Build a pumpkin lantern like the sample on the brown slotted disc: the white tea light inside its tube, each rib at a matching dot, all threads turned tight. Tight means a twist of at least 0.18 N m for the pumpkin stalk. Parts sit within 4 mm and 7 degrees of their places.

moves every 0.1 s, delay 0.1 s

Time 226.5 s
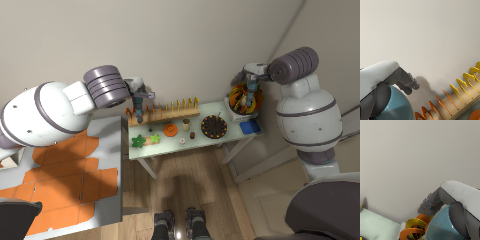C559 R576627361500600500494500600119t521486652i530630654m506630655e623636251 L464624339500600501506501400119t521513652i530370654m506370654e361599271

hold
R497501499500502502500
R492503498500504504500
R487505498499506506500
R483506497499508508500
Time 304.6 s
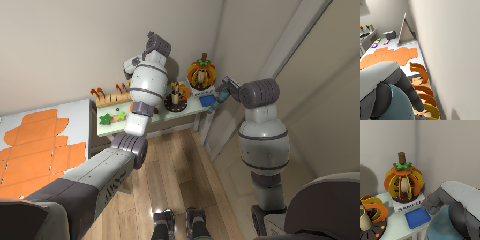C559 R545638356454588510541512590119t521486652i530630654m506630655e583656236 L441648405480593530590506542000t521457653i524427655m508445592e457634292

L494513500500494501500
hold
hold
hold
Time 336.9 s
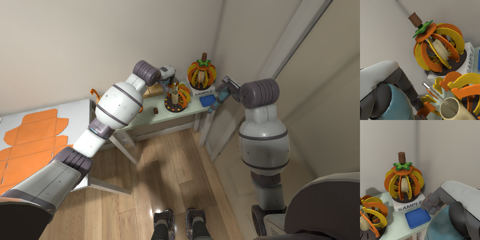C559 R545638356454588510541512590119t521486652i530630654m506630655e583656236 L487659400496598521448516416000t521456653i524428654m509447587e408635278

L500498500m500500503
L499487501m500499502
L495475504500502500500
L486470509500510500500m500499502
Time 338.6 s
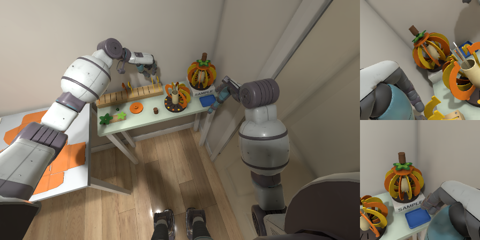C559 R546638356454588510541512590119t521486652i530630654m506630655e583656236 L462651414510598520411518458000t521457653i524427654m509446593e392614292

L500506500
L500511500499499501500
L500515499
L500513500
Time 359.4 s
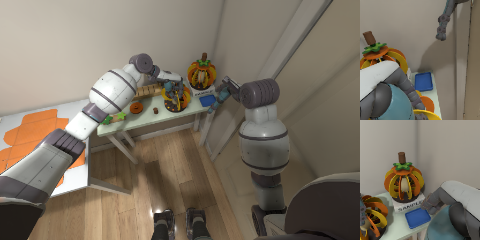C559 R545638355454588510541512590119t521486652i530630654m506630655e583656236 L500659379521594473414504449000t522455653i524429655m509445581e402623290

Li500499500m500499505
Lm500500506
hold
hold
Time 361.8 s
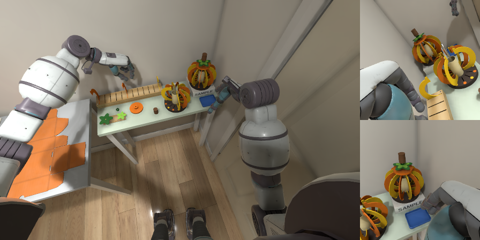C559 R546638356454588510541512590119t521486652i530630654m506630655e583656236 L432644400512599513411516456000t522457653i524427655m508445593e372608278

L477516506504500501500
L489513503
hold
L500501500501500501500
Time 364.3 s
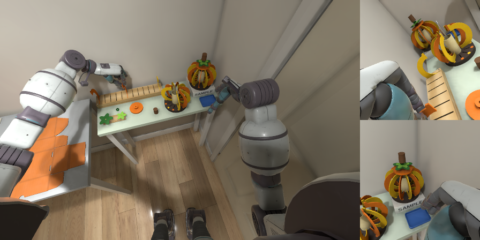C559 R545638356454588510541512590119t521486652i530630654m506630655e583656236 L421658403510598519411517457000t521453653i525434655m508445592e373612274

L500494500m500500496
L500488500i502515494m500500496
L500482500m500500496
L500479500m500500496
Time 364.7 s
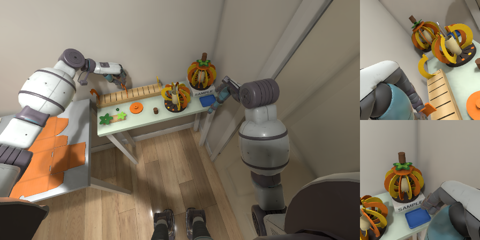C559 R545638356454588510541512590119t521486652i530630654m506630655e583656236 L421656403510598519411517457000t521451652i525434654m509446587e372611274

L501483500
L501489500m500500496
L500495499
Lm500499497
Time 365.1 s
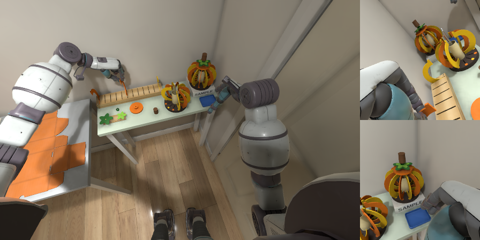C559 R545638356454588510541512590119t521486652i530630654m506630655e583656236 L421649402510598519412517457000t521451652i525434655m509446583e371609275

hold
hold
L508500497500494500500
L518501494500486500500
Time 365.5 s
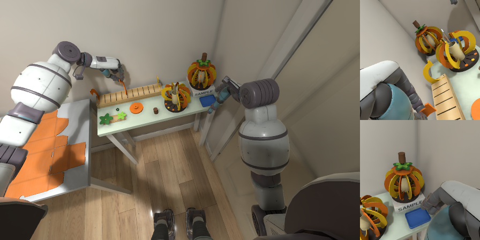C559 R545638356454588510541512590119t521486652i530630654m506630655e583656236 L421648402510598519412517457000t521451652i525434655m509445580e371609275

L528502489499479500500
L535501486499474500500
L540501486500471500500
L542501487500470500500
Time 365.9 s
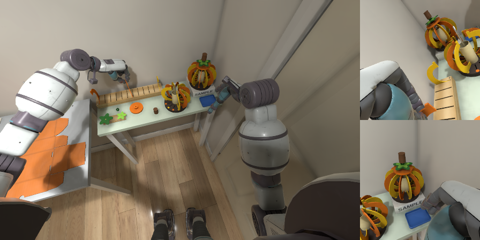C559 R546638356454588510541512590119t521486652i530630654m506630655e583656236 L431649399504598519427516434000t521451652i525434655m509445580e369613268

L542502489500469499500
L541502490500469499500
L540502489500469500500
L540502488500469500500e559541501
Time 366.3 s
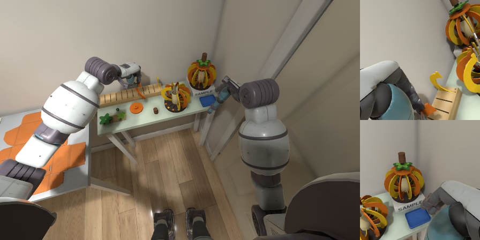C559 R546638356454588510541512590119t521486652i530630654m506630655e583656236 L447650393497598519462517409000t521451652i525434655m509445580e380625264

L540502487500469500500
L540502486500469500500
L540501487500469501500
L539503489499470501500
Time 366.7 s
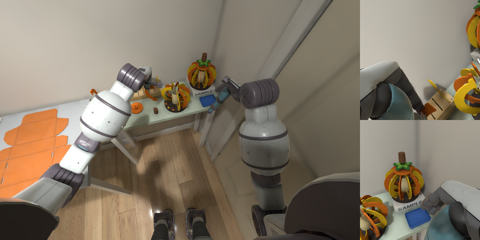C559 R545638356454588510541512590119t521486652i530630654m506630655e583656236 L463650388492598516505517402000t521451652i525434655m509445580e405640265

L535504494499474501500
L530504499499479501500
L524504502499487501500e533501513
L519505504
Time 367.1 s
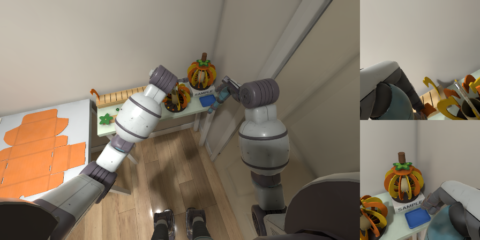C559 R545638356454588510541512590119t521486652i530630654m506630655e583656236 L477651385488598512541516410000t521451652i525434655m509445580e430647269

L510506503
L505505501
L501504500
L501504500
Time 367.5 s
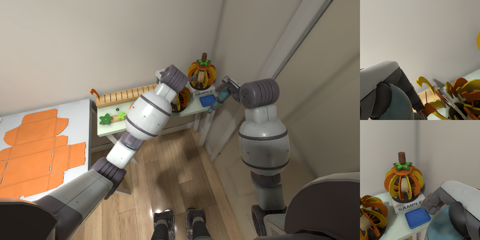C559 R545638356454588510541512590119t521486652i530630654m506630655e583656236 L483653386486598511545516412000t521451652i525434655m509445580e435646271

hold
L500502500
hold
hold
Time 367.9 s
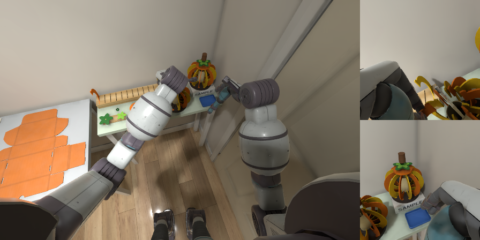C559 R545638356454588510541512590119t521486652i530630654m506630655e583656236 L483654386486598511544516412000t521451652i525434655m509445580e435646271

L500501500
hold
hold
hold
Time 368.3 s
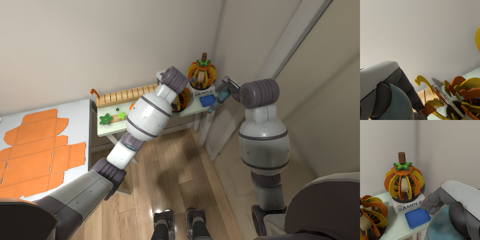C559 R545638356454588510541512590119t521486652i530630654m506630655e583656236 L483655386486598511544516412000t521451652i525434655m509445580e435647271

Lt504485495m500499499
L500499501
L501499501
hold
L500501500
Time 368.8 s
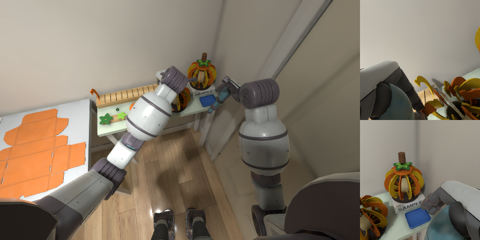C559 R545638356454588510541512590119t521486652i530630654m506630655e583656236 L483655386486598511544516412000t521451652i525434655m509444579e435646271

L500503500
L500505500
L501505500500499501500
L503504501500499502500
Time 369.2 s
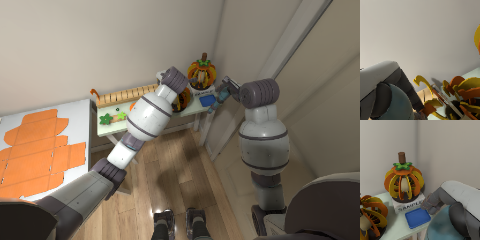C559 R545638356454588510541512590119t521486652i530630654m506630655e583656236 L483656386486598511544516412000t521451652i525434655m509444579e436647271

L505504501500499503500
L505504500500498503500
L503504499
L501503499t502487496i502513495
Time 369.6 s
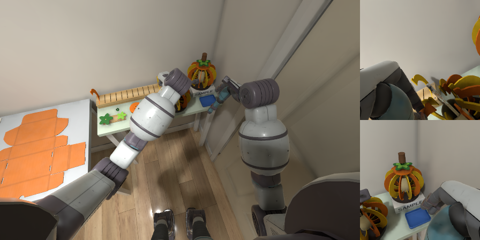C559 R545638356454588510541512590119t521486652i530630654m506630655e583656236 L484658386482598510546517413000t521451652i525434655m509444579e438647271

L500502500500500501500t501495498i501505498
Lt500501500i500499500
hold
Lt500501500
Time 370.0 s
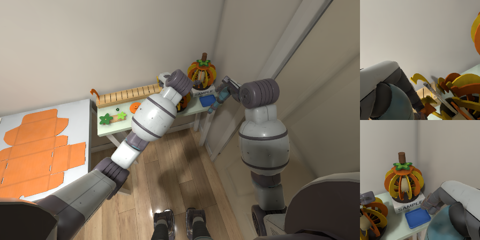C559 R546638356454588510541512590119t521486652i530630654m506630655e583656236 L485658386481598510546518413000t521452652i525433655m509444579e438647272

Li500499500
Lt501502500i500498500
Lt501503500i500497500
hold
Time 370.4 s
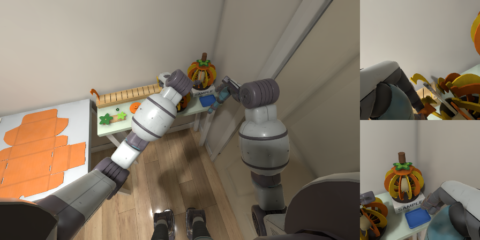C559 R545638356454588510541512590119t521486652i530630654m506630655e583656236 L485658386481598510546518413000t521454652i525431655m509444579e438647271

Li499497500m500500502
Lm500502508
Li499498500m500501506
Lm500501508
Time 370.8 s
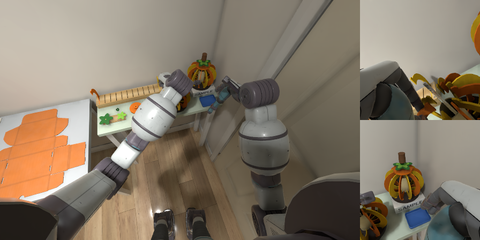C559 R545638356454588510541512590119t521486652i530630654m506630655e583656236 L485658386481598510546518413000t522456653i524428655m509444581e438647271

Lt500501501i500499500m500499505
Lm500499504
L500499500m500500503
L498490499m500501503
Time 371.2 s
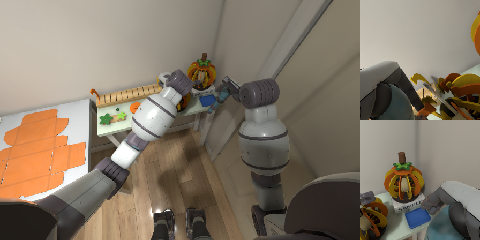C559 R545638356454588510541512590119t521486652i530630654m506630655e583656236 L485658386481598510546518413001t522457653i524427655m509445589e438647271

L497479499m500501503
L495471500500509500500e485494507
L495471501499519500500e470493505
L492476505499526500500e460491503
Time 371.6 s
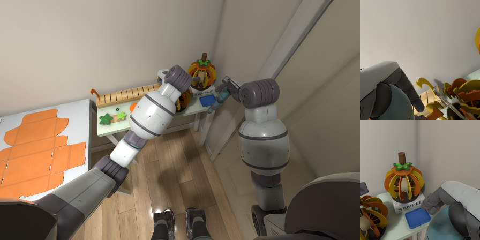C559 R545638356454588510541512590119t521486652i530630654m506630655e583656236 L484651386482598511542518411001t522457653i524427655m509446593e436645273

L491483510500528499500e458489503
L489492516500529499500
L489502520500530499500
L487507521500530499500
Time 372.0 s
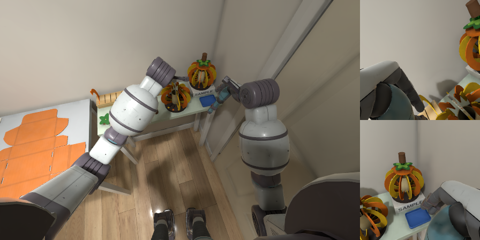C559 R546638356454588510541512590119t521486652i530630654m506630655e583656236 L481643390486598517505518402001t522457653i524427655m509446593e420641275

L484507520500530499500
L483505520500529499500
L483504520500529498500
L485503522500529498500
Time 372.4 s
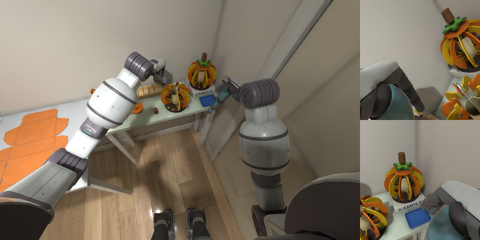C559 R546638355454588510541512590119t521486652i530630654m506630655e583656236 L475646399493598521464517408001t522457653i524427655m509446593e403632277

L487504524500530498500
L491505525500529498500
L494505525500528499500
L496505522500525499500
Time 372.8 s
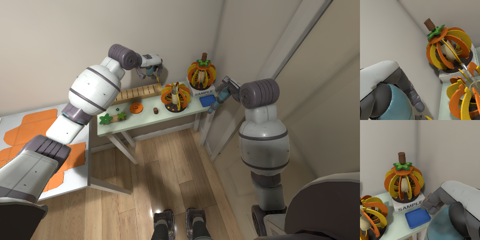C559 R546638355454588510541511590119t521486652i530630654m506630655e583656236 L471647408503598521430517431001t522457653i524427655m509446593e392620285

L497505518500521499500
L498507512499514499500
L500508507500508499500
hold
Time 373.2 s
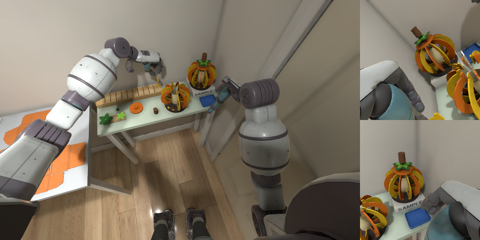C559 R545638355454588510541512590119t521486652i530630654m506630655e583656235 L470650415509598519413517454001t522457653i524427655m509446593e394614294

L500503500500501500500
hold
hold
L499506501
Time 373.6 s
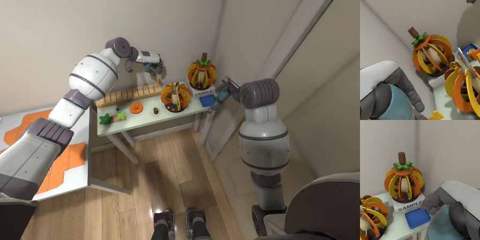C559 R546638356454588510541511590119t521486652i530630654m506630655e583656236 L470651416510598519411518457001t522457653i524427655m509446593e396614295

L499511501500499501500
L499514500
L500513500
L500510500
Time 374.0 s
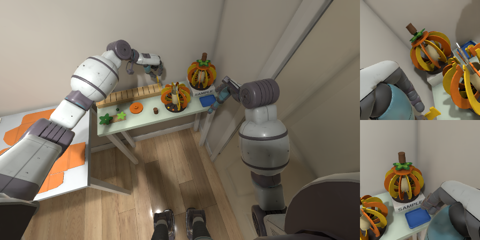C559 R546638355454588510541512590119t521486652i530630654m506630655e583656235 L470655416509598519411517457001t522457653i524427655m509446593e396615295

L500507500
hold
hold
Lt500497500i500501500
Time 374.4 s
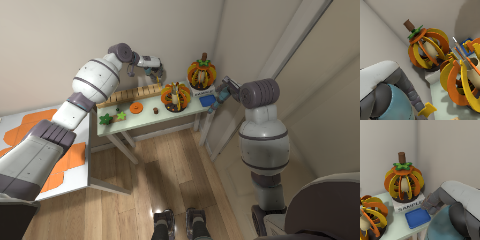C559 R545638355454588510541512590119t521486652i530630654m506630655e583656236 L470658416509598519412517457001t522457653i524427655m509446593e397616294

Lt500494500i501504500
hold
Lt499495500i500504500
L500499500t500495499i500504500
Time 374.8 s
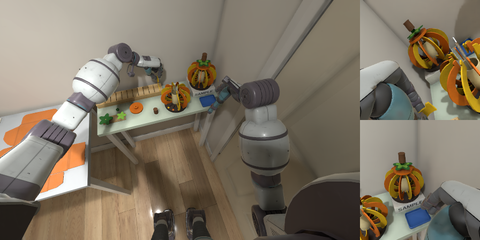C559 R545638355454588510541512590119t521486652i530630654m506630655e583656236 L470658416509598519412517457000t522452654i525430655m509446593e397616294

L500495500t500499499i500501500
L500489500t501493498i501506498m500500498
L500482500t501487495i502513495m500501496
L500479500t502482493i503516493
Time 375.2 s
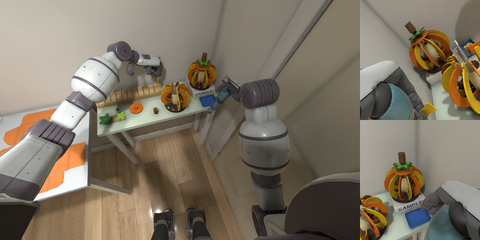C559 R545638355454588510541512590119t521486652i530630654m506630655e583656235 L470655416509598519411517457000t521451653i525432655m509446592e397615295

L500482500t502483494m500500496
L500488500i503516494m500500496
L500495500m500500496
Lm500500496
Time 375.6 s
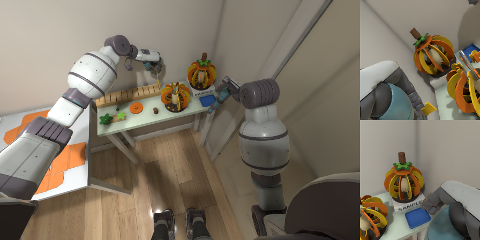C559 R545638355454588510541512590119t521486652i530630654m506630655e583656236 L470648416509598519412517457000t521449653i525432654m509446587e395613296

Lm500500496
hold
L499499499500499500500m500500496
L497497494500493500500
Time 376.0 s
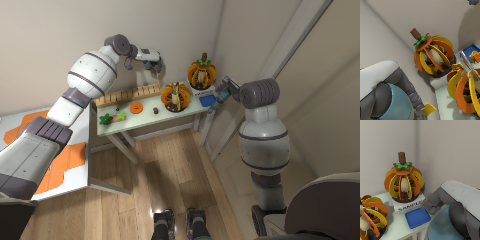C559 R545638355454588510541512590119t521486652i530630654m506630655e583656236 L470648416509598519412517457000t521449653i525432655m509446582e395613296

L495495486500486500500
L493492478500479500500m500498498
L492489473499473500500
L492489471499469499500
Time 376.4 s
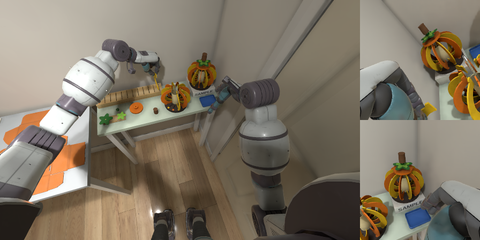C559 R546638355454588510541512590119t521486652i530630654m506630655e583656235 L467646410505598520424517437000t521449653i525432655m509445579e390615289

L493491470500468499500
L495493469500469500500
L496494469499469500500
L497496469499468500500
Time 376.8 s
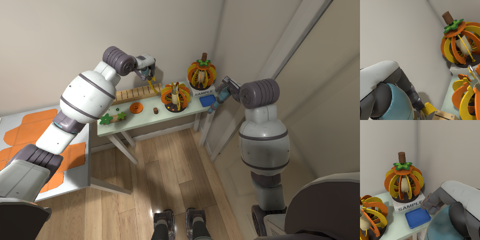C559 R546638355454588510541512590119t521486652i530630654m506630655e583656235 L464642397497598520459517410000t521449653i525432655m509444578e387623276

L500499469499467500500
L504502469499468501500
L508505469499468501500
L514509472499468501500
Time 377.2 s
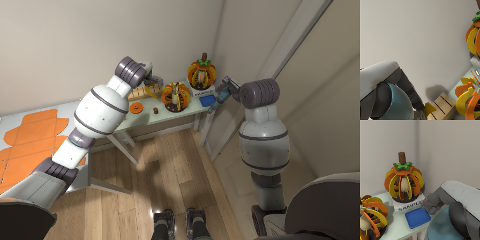C559 R546638355454588510541512590119t521486652i530630654m506630655e583656236 L464641384491598517504517402000t521449653i525432655m509444578e397634269

L519512476499468501500
L524513482499468501500
L528514487498468501500
L531514493498468501500t503484494
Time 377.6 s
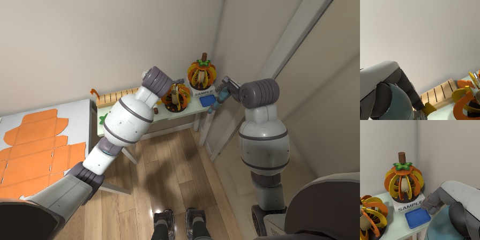C559 R546638355454588510541512590119t521486652i530630654m506630655e583656236 L471646375486598511548516414000t521449653i525432655m509444578e417644267

L531513499499469501500
L528511505499473501500e568502512
L523508510499478500500e572501505
L519507511499486500500e553498505
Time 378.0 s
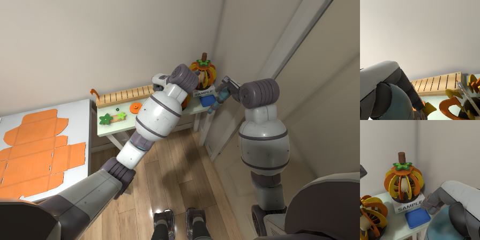C559 R545638355454588510542512590119t521486652i530630654m506630655e583656236 L482650375484599504579515440000t521449653i525432655m509444578e444647271

L516506511499494501500e526494509
L509506508e506495509
L504505504e499497505
L501506501e496500501
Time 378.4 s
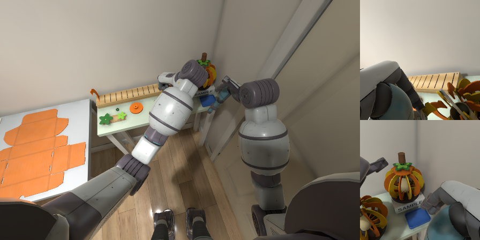C559 R545638356454588510541512590119t521486652i530630654m506630655e583656236 L487653378483599502584515448000t521449653i525432655m509444578e458646274

L501503501e497500501
L501503500e498500500
L501502500
hold
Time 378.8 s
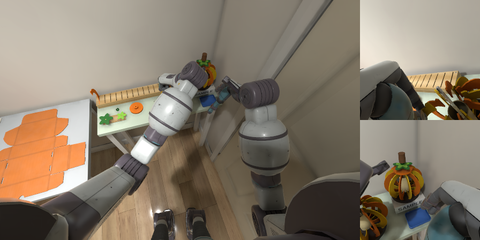C559 R545638356454588510541512590119t521486652i530630654m506630655e583656236 L487654379483599502584515447000t521449653i525432655m509444578e457646275

L500501500
hold
Lt504484494
hold
hold
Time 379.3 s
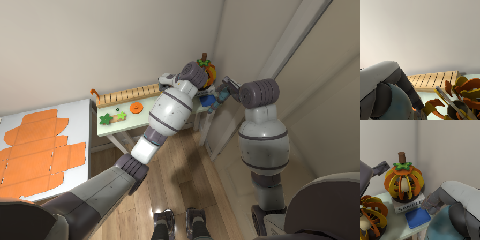C559 R545638356454588510541512590119t521486652i530630654m506630655e583656236 L487654379483599502584515447000t522449653i525432655m509444578e457646275

hold
L501501500
hold
L501502500
L500502500
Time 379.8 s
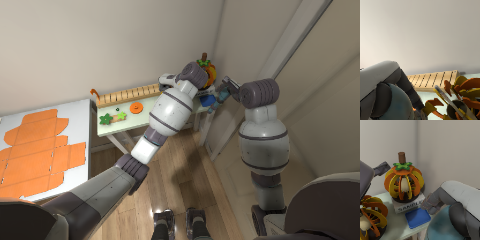C559 R545638356454588510541512590119t521486652i530630654m506630655e583656236 L487655379483599502584515447000t522449653i525432655m509444578e457646275

L500504500
L500504501
L502505502499499501500
L503504502498499502500
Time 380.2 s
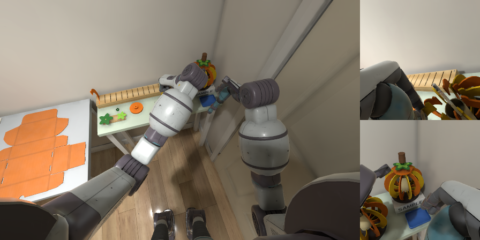C559 R546638356454588510541512590119t521486652i530630654m506630655e583656236 L487656379483599502584515447000t522449653i525432655m509444578e457646274

L504504503497498503500
L503504502498498503500e511498503
L502504501499499502500
Lt502490497i501511496
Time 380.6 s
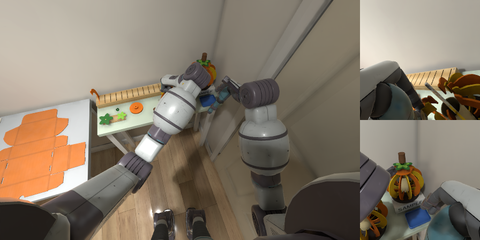C559 R545638355454588510541512590119t521486652i530630654m506630655e583656235 L489658379479598498584517449000t522449653i525432655m509444578e460644276

L500501500t500498499i500503499
L500501500t500501500i500499500
hold
Lt501500500
Lt501501500i500499500
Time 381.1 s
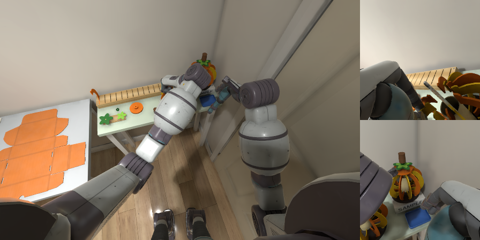C559 R546638356454588510541512590119t521486652i530630654m506630655e583656236 L489658380479598498584517449000t521451653i525430655m509444578e461645276

Lt501503500i500497500
Lt501504500i500496500
Lt500502500i500497500
Lt499503500i499499500m500501506
Lm500502509
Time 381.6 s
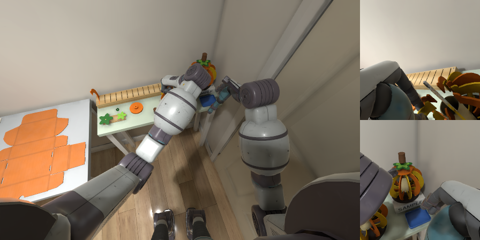C559 R546638355454588510541512590119t521486652i530630654m506630655e583656236 L489659379479598498584517449000t522455653i525427655m509444578e461645276

Lm500501510
hold
Lm500500506
Lm500500503
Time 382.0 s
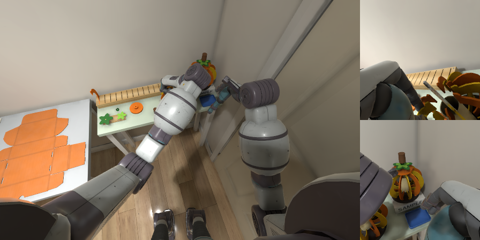C559 R545638356454588510541512590119t521486652i530630654m506630655e583656236 L489658379479598498584517449000t521456653i524427655m509446589e461645276

L500496500m500500503
L498485498t500501500e511501496
L493472497501498499500e522501492
L483466496502494498500e527501491
